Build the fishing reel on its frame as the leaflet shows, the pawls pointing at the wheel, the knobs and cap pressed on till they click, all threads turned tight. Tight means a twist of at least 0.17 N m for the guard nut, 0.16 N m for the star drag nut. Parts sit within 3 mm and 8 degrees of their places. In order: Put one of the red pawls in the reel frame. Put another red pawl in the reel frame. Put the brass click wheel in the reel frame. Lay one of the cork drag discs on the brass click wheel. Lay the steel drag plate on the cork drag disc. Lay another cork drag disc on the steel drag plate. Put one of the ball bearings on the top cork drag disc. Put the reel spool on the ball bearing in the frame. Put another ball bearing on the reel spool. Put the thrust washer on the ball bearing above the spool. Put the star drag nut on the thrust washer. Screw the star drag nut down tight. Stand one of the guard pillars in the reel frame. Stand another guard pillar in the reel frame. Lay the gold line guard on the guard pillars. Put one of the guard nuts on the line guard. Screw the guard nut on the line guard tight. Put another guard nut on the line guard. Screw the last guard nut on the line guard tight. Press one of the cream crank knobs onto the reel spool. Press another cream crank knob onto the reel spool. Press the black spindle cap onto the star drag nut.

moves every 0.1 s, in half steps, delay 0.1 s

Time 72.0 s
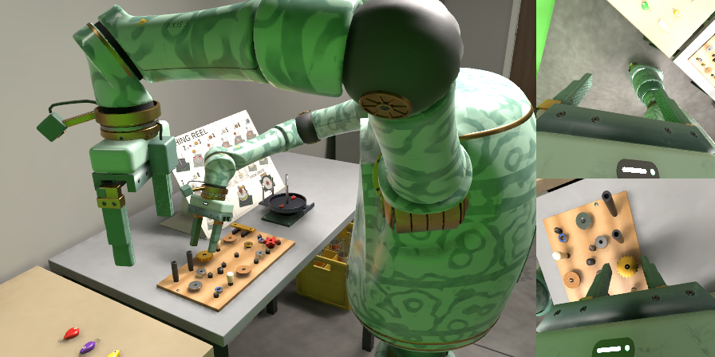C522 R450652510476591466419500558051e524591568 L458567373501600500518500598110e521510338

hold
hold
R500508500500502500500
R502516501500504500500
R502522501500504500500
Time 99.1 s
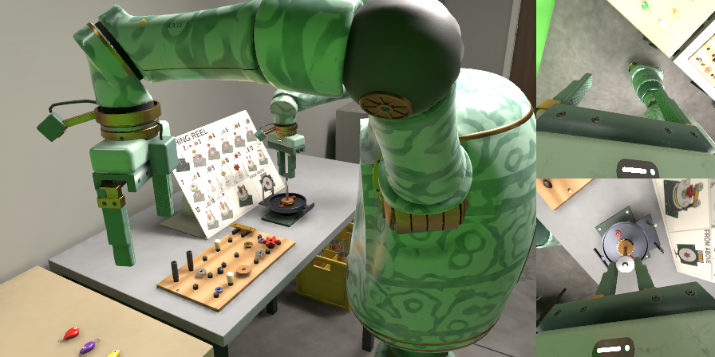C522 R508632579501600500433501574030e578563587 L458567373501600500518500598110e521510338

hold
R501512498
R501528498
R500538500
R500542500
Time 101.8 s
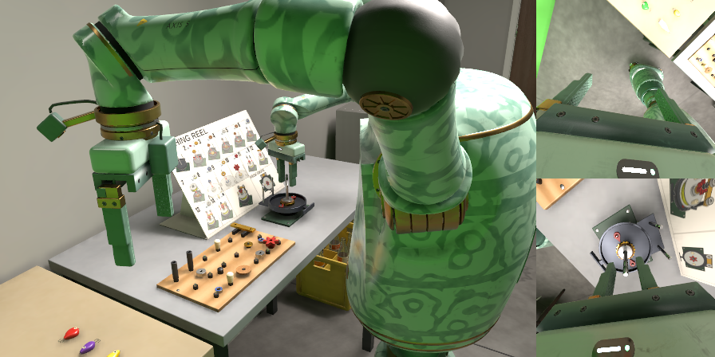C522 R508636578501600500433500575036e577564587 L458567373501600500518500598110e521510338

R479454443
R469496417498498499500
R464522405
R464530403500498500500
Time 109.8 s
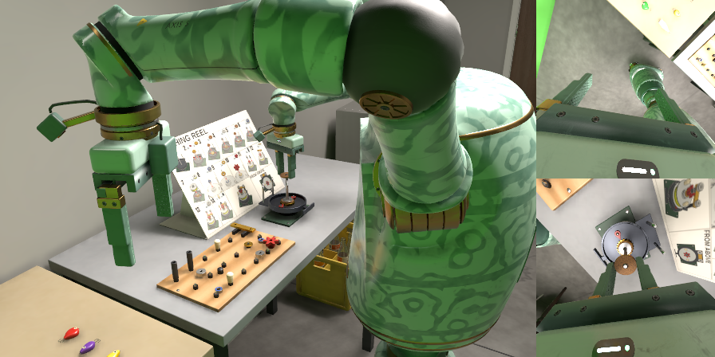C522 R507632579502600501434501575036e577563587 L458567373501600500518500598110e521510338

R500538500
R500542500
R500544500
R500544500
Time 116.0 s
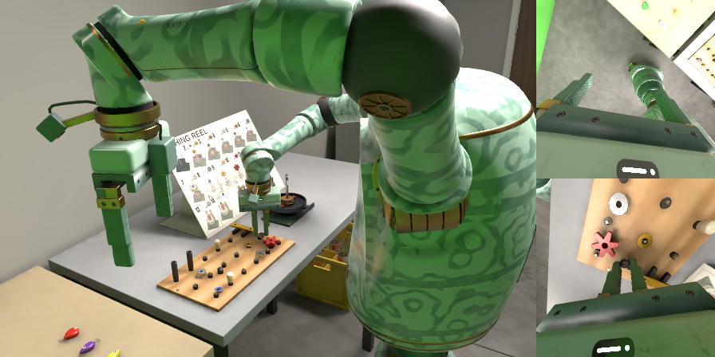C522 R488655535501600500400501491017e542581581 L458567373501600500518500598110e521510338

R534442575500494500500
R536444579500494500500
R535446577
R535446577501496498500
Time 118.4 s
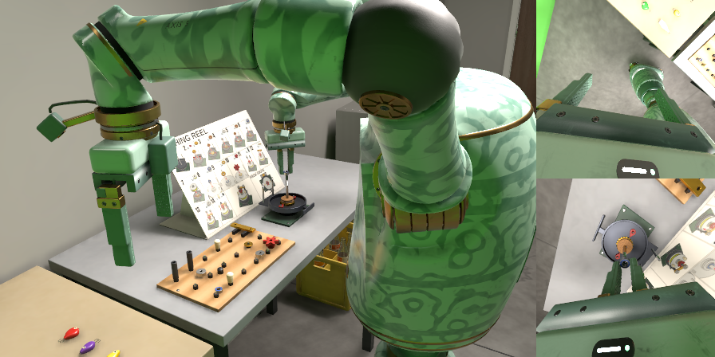C522 R507630580501600500402501480017e578562587 L458567373501600500518500598110e521510338

hold
R500500500
hold
hold
hold
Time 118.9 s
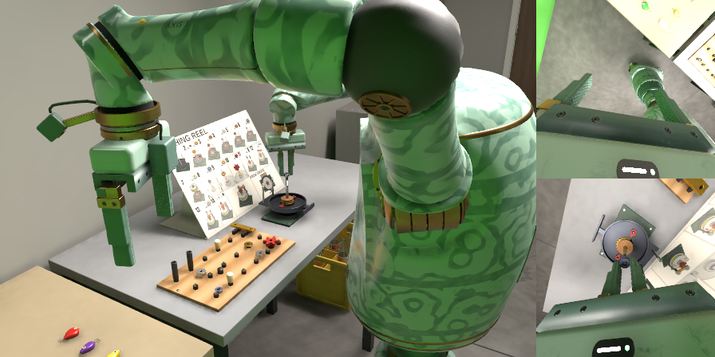C522 R507631580501600500402501480017e578562587 L458567373501600500518500598110e521510338

hold
R500512500
R500526500
R501538498
R501540498
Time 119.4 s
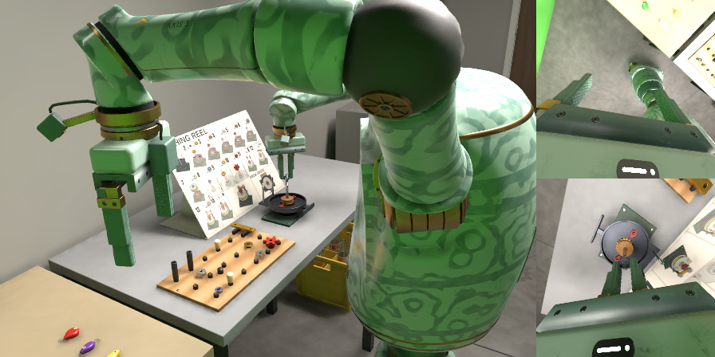C522 R507635580501600500402501480017e577563587 L458567373501600500518500598110e521510338

R500542500
R500542500
R500542500
R500538500
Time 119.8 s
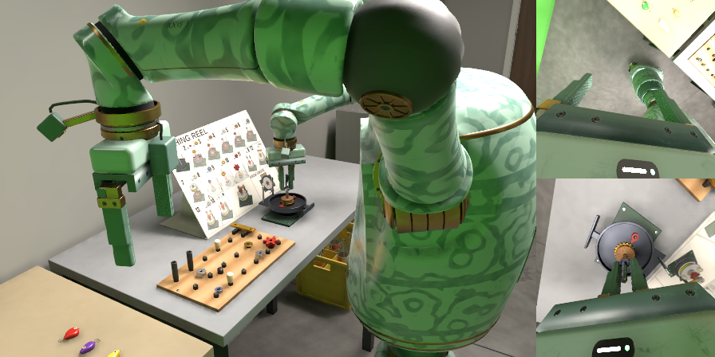C522 R507644580501600499402501480017e575565587 L458567373501600500518500598110e521510338

R500528500
R500516500
R500506500
R500502500
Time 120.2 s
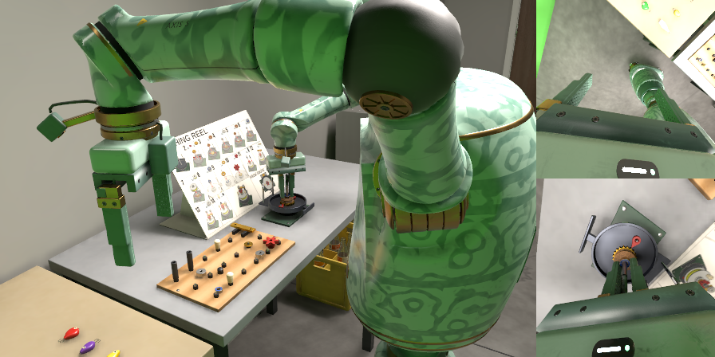C522 R507650580501600500402501480017e573566588 L458567373501600500518500598110e521510338

hold
hold
R500498500500500500510
R500498500500500500506
hold
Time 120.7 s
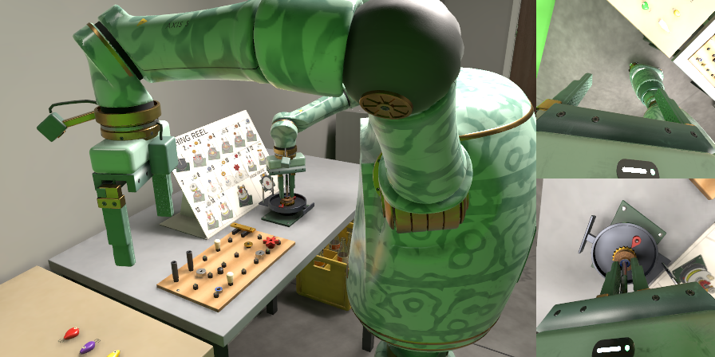C522 R507650580501600500402501480027e573566588 L458567373501600500518500598110e521510338

hold
hold
hold
R502486501
R503468499500500500517
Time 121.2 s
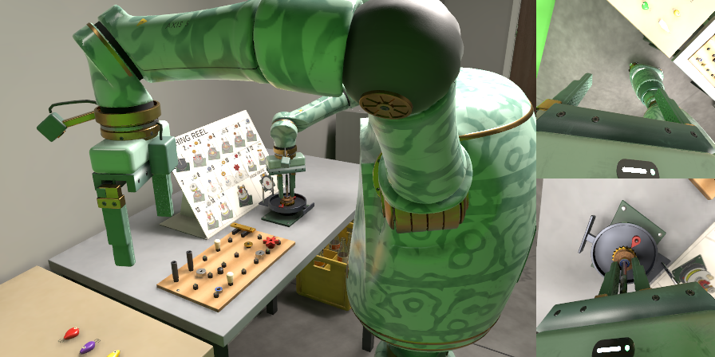C522 R507649580501600500402501480023e573566588 L458567373501600500518500598110e521510338

R501442498
R501424498
R502416501500498500500
R505422503500494500500
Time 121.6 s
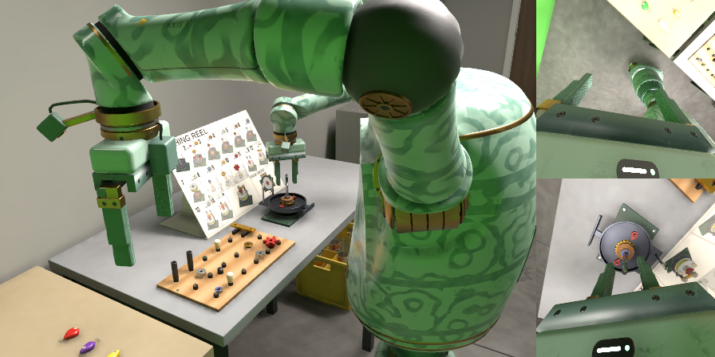C522 R507636580500600500402500480040e577563587 L458567373501600500518500598110e521510338

R515444507500484500500
R526468511500474500500
R533484515501468498500e534494495
R533492515501468498500e532496494
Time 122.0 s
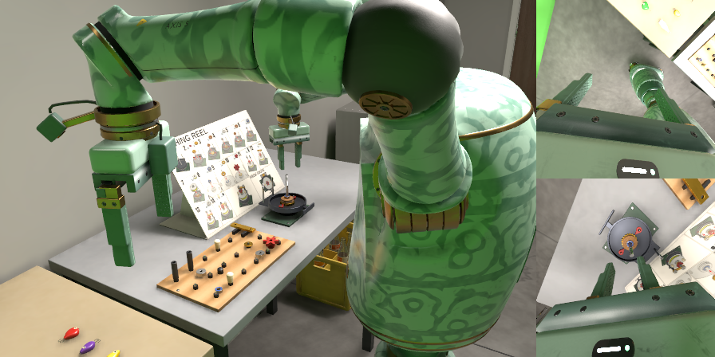C522 R511626582500600500406500467040e582560587 L458567373501600500518500598110e521510338

R527494514500472500500e525498494
R520496510498480499500
R511498505498488499500
hold
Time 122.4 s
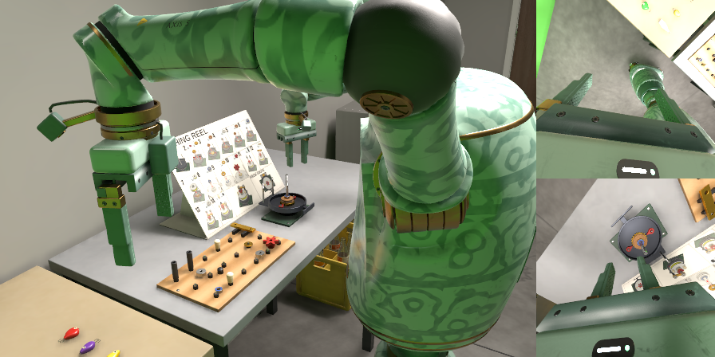C522 R516625584501600500413500450040e587560585 L458566373501600500518500598110e521510338

hold
hold
hold
B499498502
B496494505
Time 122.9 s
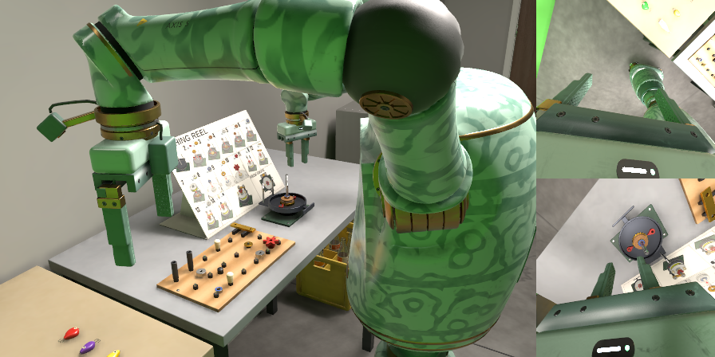C522 R516625584501600500414500449040e588559585 L458567373501600500518500598110e521510338

R502500501 B493489510
B491484513
B489480517
B486476520
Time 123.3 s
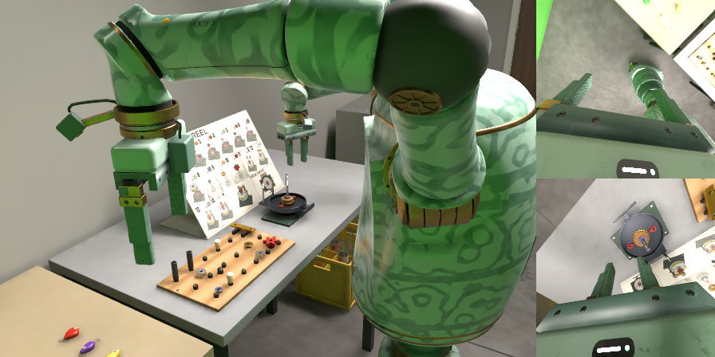C522 R516625587501600500415500447040e588559589 L464567374501600500515500599110e527510341

B484473524
B482470527
B481466529
B479463531
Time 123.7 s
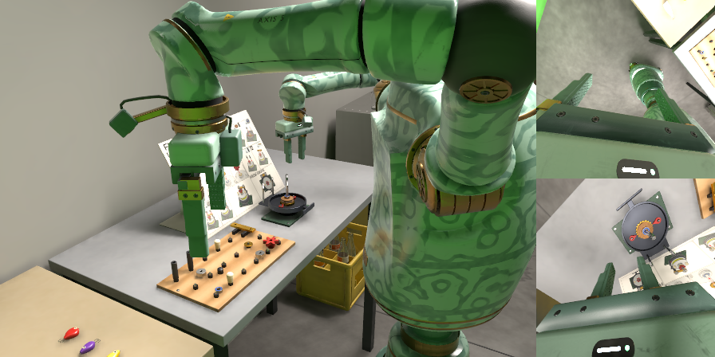C522 R515625593501600500419500441040e586559600 L479567377501600500507500600110e542510348

B478462533
B477460535
B477459536
B476458536
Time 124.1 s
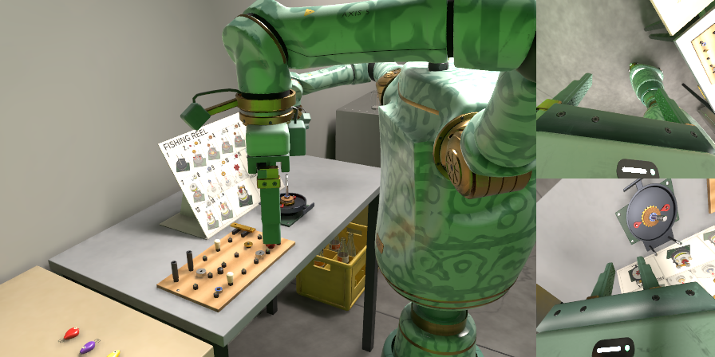C522 R512625602501600500426500433040e583559615 L498567383501600500497500600110e564510360

B476458536
B476458536
B477460535
B478461533
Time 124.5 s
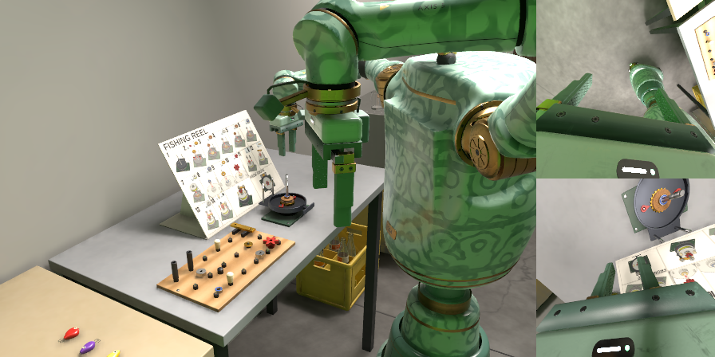C522 R509625611501600500433500426040e578559632 L518566392501600500487500599110e586510376

B479463532
B480466530
B482469527
B484472524
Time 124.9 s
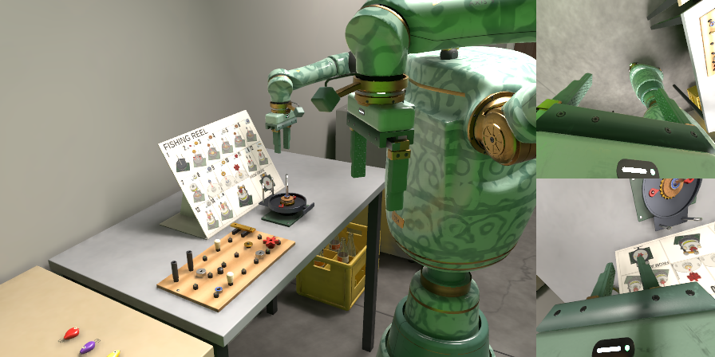C522 R506625618501600500440500420040e572559645 L534566401501600500478500597110e604510392

B486475521
B488479518
B490484514
B493489510
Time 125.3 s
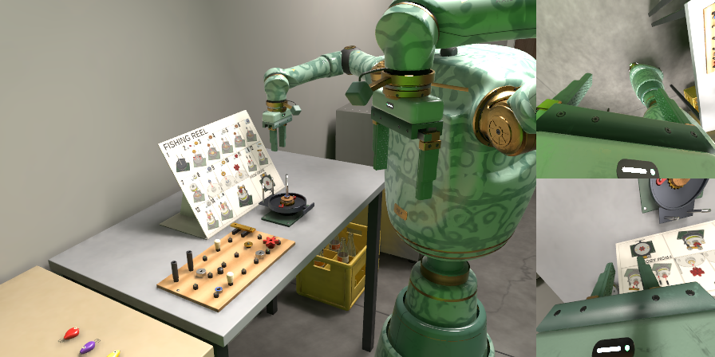C522 R503625623501600500445500416040e567559655 L544566408501600500472500596110e615510404

B496493506
hold
hold
hold
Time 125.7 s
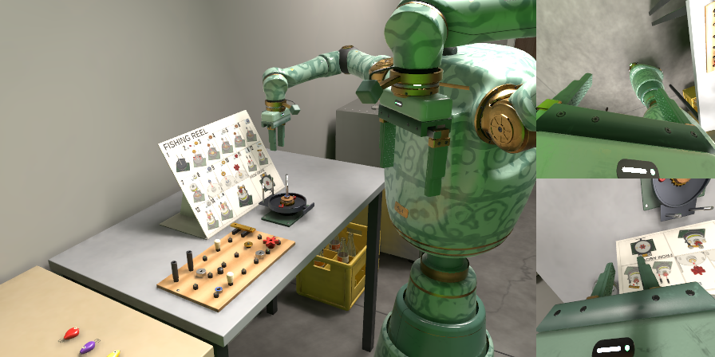C522 R502625624501600500446500416040e565559658 L547566410501600500471500596110e619510408

hold
hold
hold
hold
hold
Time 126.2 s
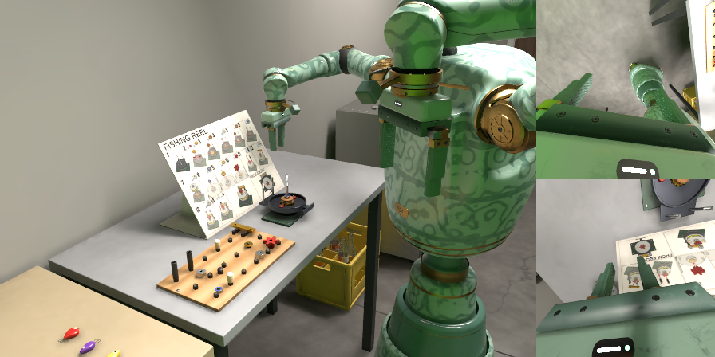C522 R502625624501600500446500416040e565559658 L547567410501600500471500596110e619510407

R500500500500546500500
R500500500500590500500
R500500500500610500500
R502498501500612500500
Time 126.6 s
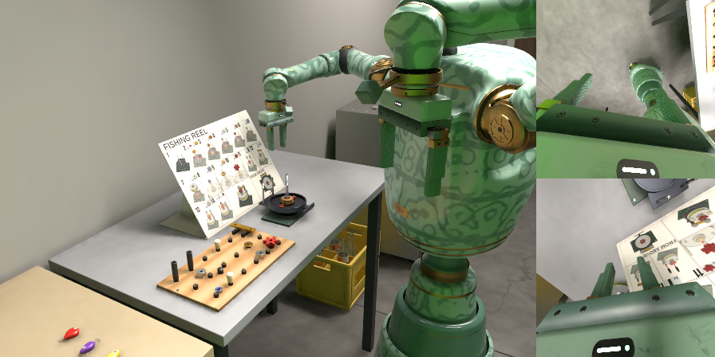C522 R502625624501600500417501444040e565559658 L547567410501600500471500596110e619510407

R502498501500612500500
R503500499500612500500e503506502
R501500498500612500500
R500500500502614501500
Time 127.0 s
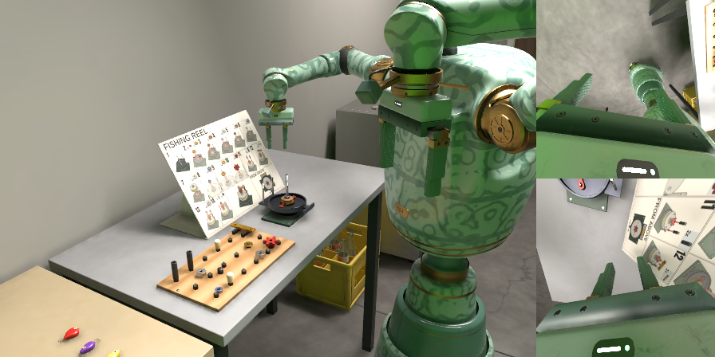C522 R502625624501600500403501523040e566560658 L547567410501600500471500596110e619510407

R500500500502612501500
R500498500500612500500
R500498500500612500500e501510503
R502500504500606500500
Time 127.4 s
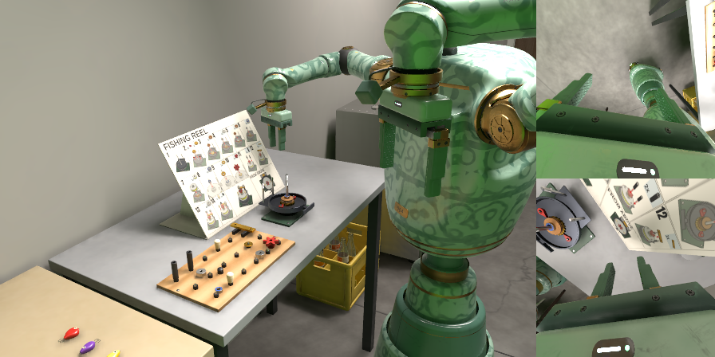C522 R502625624501600500451501587040e565560658 L547567410501600500471500596110e619510407

R509506515500576500500
R520514533500542500500
R528522550500532500500
R534526563502534501500
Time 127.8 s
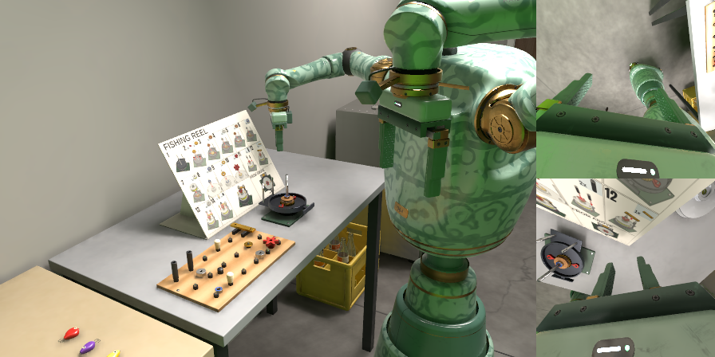C522 R505627629501600500497500600040e569561658 L547567410501600500471500596110e619510407

R537528570502536501500
R537528570500536500500
R535530569500538500500
R532530571502538501500e542508500
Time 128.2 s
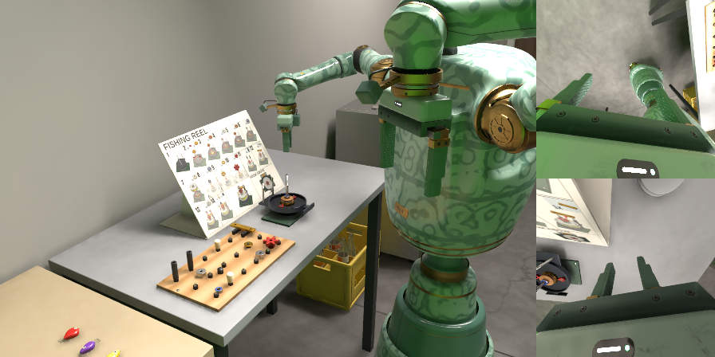C522 R512633643501600500524500597040e579560659 L547567410501600500471500596110e619510407

R517532576501538503500
R494534578499534502500
R460534574500526500500
R426530563501514498500
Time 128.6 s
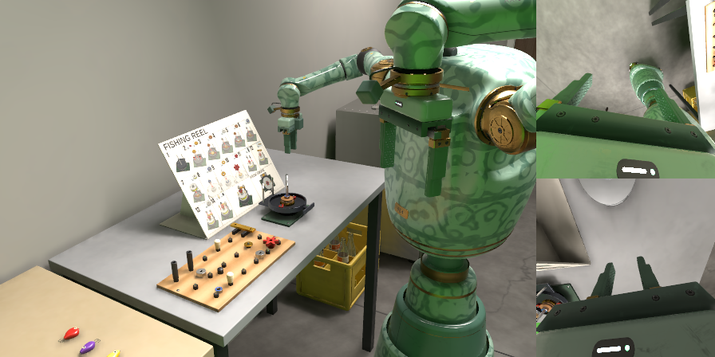C522 R514640659500600499549501587040e584562659 L547566410501600500471500596110e619510408

R408526551502506501500
R401522543
R411518535
R425516527
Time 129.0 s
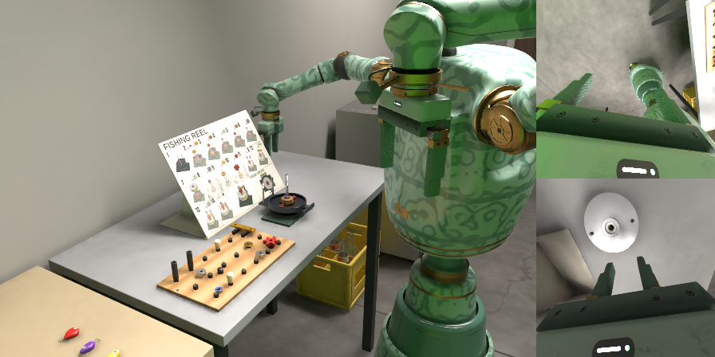C522 R495646670500600499553501585040e564564657 L547567410501600500471500596110e619510408

R445514518
R460510511
R481504505
hold
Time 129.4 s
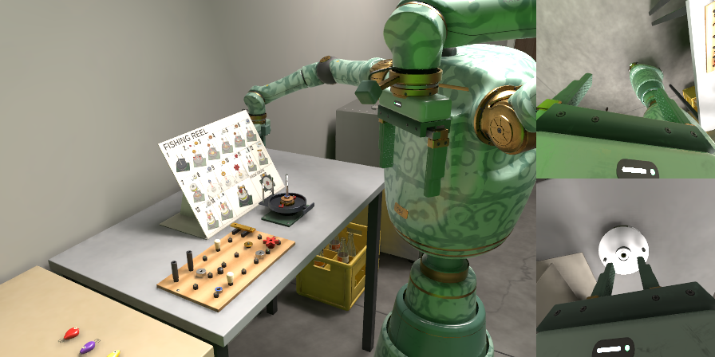C522 R484649674500600500553500585040e549567652 L547567410501600500471500596110e619510408

hold
hold
hold
R497510501499496497500
R496522500499492497500
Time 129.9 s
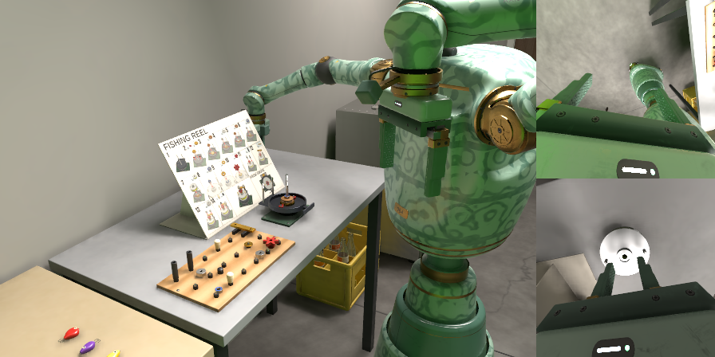C522 R484649674500600500553500585040e548567652 L547567410501600500471500596110e619510408

R496530500499494497500
R498530499e480504487
R502522501
R500514500
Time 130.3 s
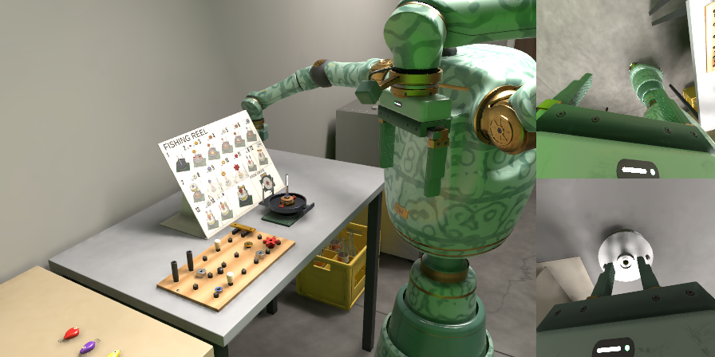C522 R483654674502600500549500587040e544569649 L547567410501600500471500596110e619510408

hold
hold
hold
hold
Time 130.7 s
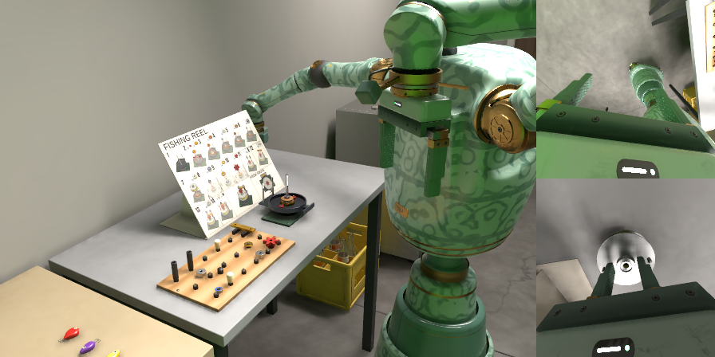C522 R483656674501600500550500587040e542569648 L547567410501600500471500596110e619510407

R502500501500500500478
hold
hold
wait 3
R502486501
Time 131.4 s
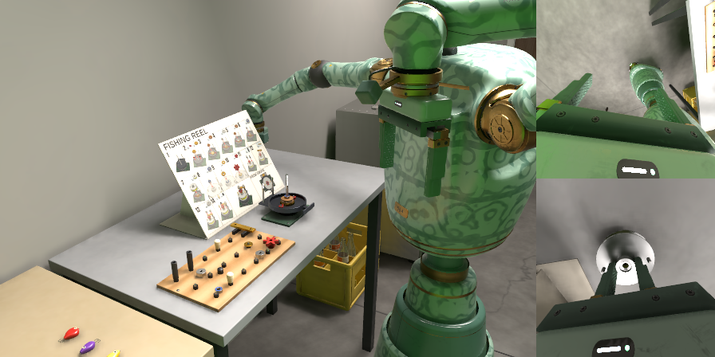C522 R483656674502600500550500587032e542569648 L547567410501600500471500596110e619510407

R506470501
R522454495
R542446486499502502500
R564448469
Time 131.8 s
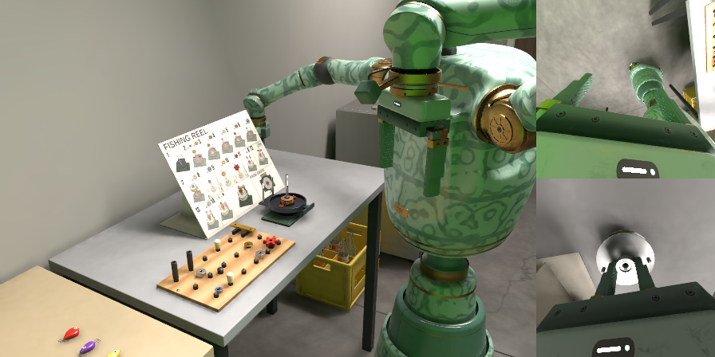C522 R486650673501600500550499587032e547567651 L547567410501600500471500596110e619510407

R579452455498502499500
R588456448498504499500
R589458447
R591458448498502499500e598496508
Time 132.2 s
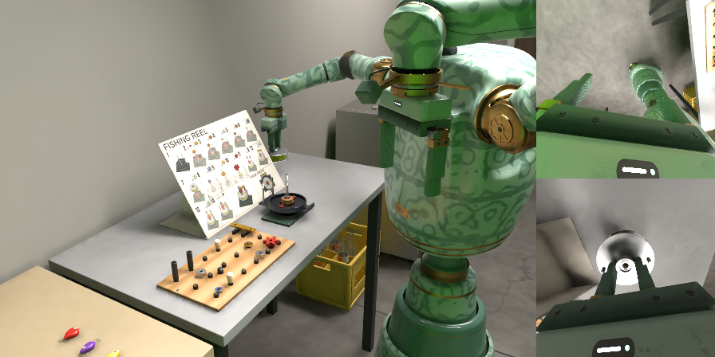C522 R503640664500600500552500586032e569564658 L547567410501600500471500596110e619510407

R591458448499504497500e595498502
R589460447e589492496
R587458446498502499500
R581458437498502499500
